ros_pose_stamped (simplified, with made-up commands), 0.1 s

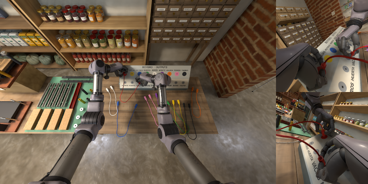R 631 -8 899, 5 44 -89, 58 72 39, 3, tips 16 31 109, 22 55 109, 5 45 63, -12 43 55, -28 41 51. L 684 105 946, 4 -42 -91, -61 71 -36, 2, tips 16 -34 107, 22 -58 109, 5 -45 63, -12 -43 55, -28 -40 50. Base. Head 0 63. Camera 223 0 1538, 45 0 -89, 0 -100 0
right_pose: {position: {x: 0.6308, y: -0.0080, z: 0.8988}, orientation: {x: -0.302, y: -0.925, z: -0.225, w: 0.046}}
right_gripper: {position: 0.0034}
right_thumb: {thumb_x: 0.0163, thumb_y: 0.0315, thumb_z: 0.1087}
right_index: {index_x: 0.0216, index_y: 0.0548, index_z: 0.1092}
right_middle: {middle_x: 0.0050, middle_y: 0.0450, middle_z: 0.0627}
right_ring: {ring_x: -0.0118, ring_y: 0.0433, ring_z: 0.0551}
right_little: {little_x: -0.0279, little_y: 0.0408, little_z: 0.0510}
left_pose: {position: {x: 0.6836, y: 0.1052, z: 0.9462}, orientation: {x: 0.318, y: -0.923, z: 0.212, w: 0.052}}
left_gripper: {position: 0.0021}
left_thumb: {thumb_x: 0.0158, thumb_y: -0.0345, thumb_z: 0.1072}
left_index: {index_x: 0.0219, index_y: -0.0578, index_z: 0.1092}
left_middle: {middle_x: 0.0050, middle_y: -0.0452, middle_z: 0.0627}
left_ring: {ring_x: -0.0118, ring_y: -0.0434, ring_z: 0.0554}
left_little: {little_x: -0.0278, little_y: -0.0402, little_z: 0.0504}
base: {forward: 0.0000, left: 0.0000, turn_left: 0.000}
head: {pan: -0.001, tilt: 1.099}

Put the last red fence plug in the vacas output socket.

right_pose: {position: {x: 0.6326, y: -0.0079, z: 0.8981}, orientation: {x: -0.302, y: -0.925, z: -0.225, w: 0.046}}
right_gripper: {position: 0.0000}
right_thumb: {thumb_x: 0.0194, thumb_y: 0.0534, thumb_z: 0.0966}
right_index: {index_x: 0.0206, index_y: 0.0367, index_z: 0.0962}
right_middle: {middle_x: 0.0050, middle_y: 0.0450, middle_z: 0.0628}
right_ring: {ring_x: -0.0116, ring_y: 0.0434, ring_z: 0.0551}
left_pose: {position: {x: 0.6873, y: 0.1067, z: 0.9425}, orientation: {x: 0.319, y: -0.922, z: 0.210, w: 0.053}}
left_gripper: {position: 0.0000}
left_thumb: {thumb_x: 0.0189, thumb_y: -0.0522, thumb_z: 0.0973}
left_index: {index_x: 0.0209, index_y: -0.0407, index_z: 0.0980}
left_ring: {ring_x: -0.0116, ring_y: -0.0435, ring_z: 0.0554}
left_little: {little_x: -0.0275, little_y: -0.0399, little_z: 0.0505}
